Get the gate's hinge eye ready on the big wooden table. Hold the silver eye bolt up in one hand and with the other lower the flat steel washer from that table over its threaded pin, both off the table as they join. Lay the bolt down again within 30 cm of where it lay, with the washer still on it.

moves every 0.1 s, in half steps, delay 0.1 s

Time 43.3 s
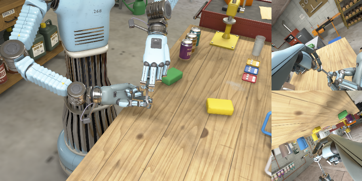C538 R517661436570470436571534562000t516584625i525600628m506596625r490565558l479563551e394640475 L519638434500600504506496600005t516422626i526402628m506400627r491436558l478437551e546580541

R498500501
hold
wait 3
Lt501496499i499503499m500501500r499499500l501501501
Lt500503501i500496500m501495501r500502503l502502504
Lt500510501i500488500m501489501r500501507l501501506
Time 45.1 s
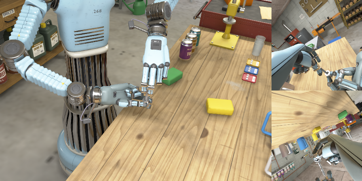C538 R517661436570469436571534562000t516584625i525600628m506596625r490565558l479563551e394640475 L519639434500600504506496600032t516435627i526387628m507387627r491437572l479439562e546581541

hold
L501498502
L501496502
L501488502
L504476502
L505468504e500486507
L505468504e498482508
L505478504
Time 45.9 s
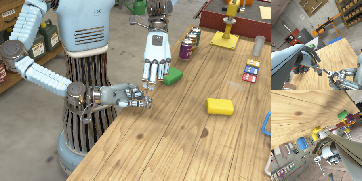C538 R517661436570469436571534562000t516584625i525600628m506596625r490565558l479563551e394640475 L520634434500600503506497600032t516435627i526387628m507387627r491437572l479439562e546579542

L503490501
hold
L498500501
hold
L508496505t500513501i500487500m500488500
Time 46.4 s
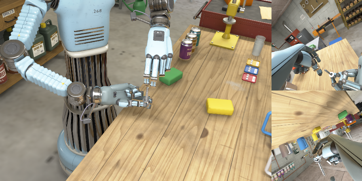C538 R517661436570469436571534562000t516584625i525600628m506596625r490565558l479563551e394640475 L520631435500600504506496600032t516435627i526387628m507387627r491437572l479439562e546577542

L522492513t500525500i500476500m500476500
R501500502503502501500 L539490526t500529501i500468500m500469501
R501500506507506500500 L556486536t500530499i500473500m500472499
R501502513514508501500 L568488544491496501500t500521499i500484499m500480499
R502506515520512502500 L572496548478490499500i500490499
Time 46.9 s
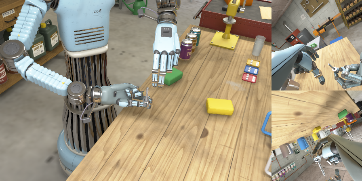C538 R517661436569471434572533561000t516584625i525600628m506596625r490565558l479563551e394641476 L528629440500600503506497600092t516464628i526354628m507355629r491437572l479439562e550578548

R503508517524516502500 L572502551471484498500t500506498
R503506521529518502500 L569506550467484499500
R503508521530518503500 L566510549467484499500
R505508520530518503500 L566510549468484498500
R505508520532520502500 L563508544471486498500t500502500
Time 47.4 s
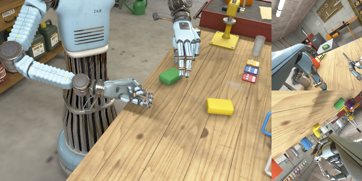C538 R517664440559491419580520556000t516584625i525600628m506596625r490565558l479563551e391643477 L548630452503597476493524597108t516475627i526345627m507345627r491437572l479439562e562582572

R503508521532520502500 L557508538474488499500
R504508519530518503500 L546508531478490499500
R503510517530518503500 L534506522483492499500
R503510517532518502500 L520502514490494499500
R505510516532520502500
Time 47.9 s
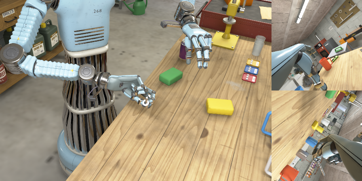C538 R518668445542518411589508544000t516584625i525600628m506596625r490565558l479563551e392647479 L562631461508589455484545588108t516477627i526345627m507345627r491437572l479439562e567595588

R505508516530520503500e519528512
R505510516530518503500e521526511
R505512516532518502500e522522510
R505514516530520503500e525520511 L500500500
R503522517530520503500e526522513
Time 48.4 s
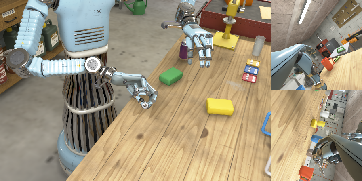C538 R518672449525546415596500528000t516584625i525600628m506596625r490565558l479563551e397653482 L563631462509588454483547587108t516477627i526345627m507345627r491437572l479439562e567596589

R506528518529520502500e525524515
R506532518532520502500e526524517
R505532516532520502500
R503536512530518503500
R503536510530518503500
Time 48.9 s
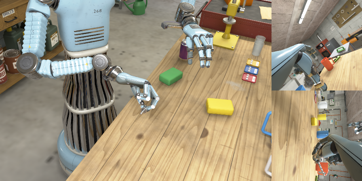C538 R519682454508570429600498509000t516584625i525600628m506596625r490565558l479563551e404659486 L563631462509589454483547587108t516477627i526345627m507345627r491437572l479439562e567596588

R502534508531518501500
R501534506531514498500
R500532504530508496500
R498526501529504490500
R497520499523500488500
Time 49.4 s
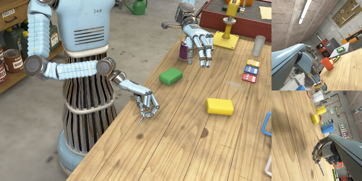C538 R519692457499588453600498494000t516584625i525600628m506596625r490565558l479563551e409663489 L563631462509589454483547587108t516477627i526345627m507345627r491437572l479439562e567596588

R496516498518500492500
R498510497513500495500
R499506498509500495500
R499504498505500497500
R499504498505500497500
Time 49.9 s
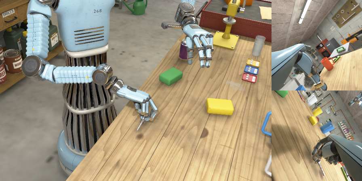C538 R519697458506595468599491493000t516584625i525600628m506596625r490565558l479563551e407663489 L563631462509589454483547587108t516477627i526345627m507345627r491437572l479439562e567596588

R500504500505500497500
R498504501505500497500
R498504501505500497500
R499504498506500499500
hold
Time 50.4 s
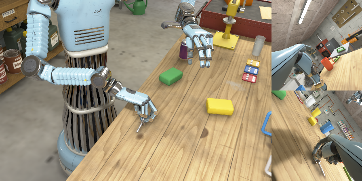C538 R519698458508596473599489493000t516584625i525600628m506596625r490565558l479563551e406663490 L563631462509589454483547587108t516477627i526345627m507345627r491437572l479439562e567596588

R500500500
hold
hold
Rt502505498i499491496m500500501
Rt501502499i499496498
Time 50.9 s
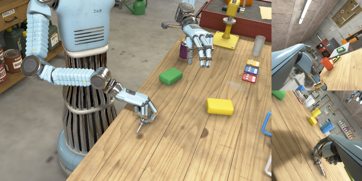C538 R519699457508596475599489492000t516584625i525600628m506596625r490565558l479563551e406663489 L563631462509589454483547587108t516477627i526345627m507345627r491437572l479439562e567596588

R503500501t500499500i500501500m500500499
Rt500498500i499503500m500502499
R504502500t500495501i500504501m500505500
R506502499t500490503i500511500m500513501r500498503l501499503
R507502500t501476501i500519499m500520501r500499504l501498505
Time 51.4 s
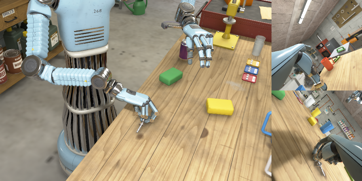C538 R520699457508596475599489492003t516581625i525603628m506598625r490565558l479563551e407663489 L563631462509589454483547587108t516477627i526345627m507345627r491437572l479439562e567596588

R505502501t501476498i500514499m500517501r500498509l501498508
R504502500t502485498m501511501r500500506l500500505
R503502498t501492499l501500503
R504502500t502503499r500500503l501500502
R504502500l501500502
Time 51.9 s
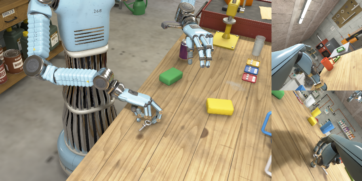C538 R522699457508596475599489492044t517558625i525619627m507619627r491563566l479561559e409663489 L563631462509589454483547587108t516477627i526345627m507345627r491437572l479439562e567596588

R506504499t501505499r500500503l501500502
R507502500t500502500r500500503l501500502
R505500501l501500502
R504492500r500500502
R502480499t499501500
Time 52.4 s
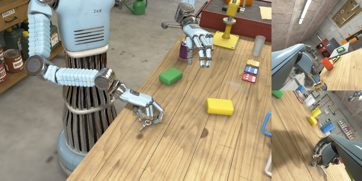C538 R523699457508597475599490492041t518561625i525619627m507619627r491563570l479560562e410663489 L563631462509589454483547587108t516477627i526345627m507345627r491437572l479439562e567596588

R500460500t498495502
R496446500501500497500t498499502i500498500m500498500
R493442500507498489500t499487503i500510500m500510500
R489440497513496478500t500479499i500521500m500522500
R485442497516494472500t501477500i500528500m500530499
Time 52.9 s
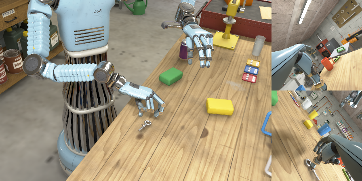C538 R523688457512597477599486493047t515556629i526620627m507620627r491563571l480560563e409660487 L563631462509588454483547587108t516477627i526345627m507345627r491437572l479439562e567596588

R483444499519494470500t501476499i500526500m500527500
R485452497519496473500t500482499
R487458498514496476500t500487497i500508500
R490468499510496482500
R493478500507498489500
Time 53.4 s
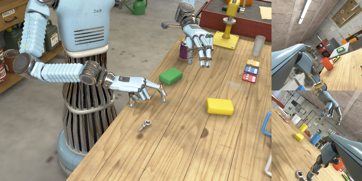C538 R520674457537593493592463493108t516524627i526654628m507655628r491563571l480560563e400659486 L563631462509589454483547587108t516477627i526345627m507345627r491437572l479439562e567596588

R496490498503500494500
R498498501t500499500
hold
hold
R500500500
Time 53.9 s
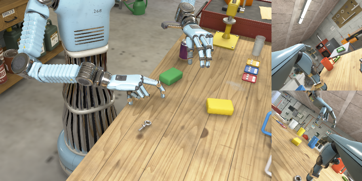C538 R519671457542591496590457493108t516523627i526655628m507655628r491563571l480560563e398660487 L563631462509589454483547587108t516477627i526345627m507345627r491437572l479439562e567596588

hold
hold
hold
hold
hold
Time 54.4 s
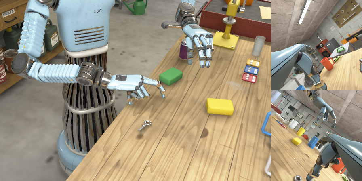C538 R519671457542591496590458493108t516523627i526655628m507655628r491563571l480560563e398660487 L563631462509589454483547587108t516477627i526345627m507345627r491437572l479439562e567596588

done
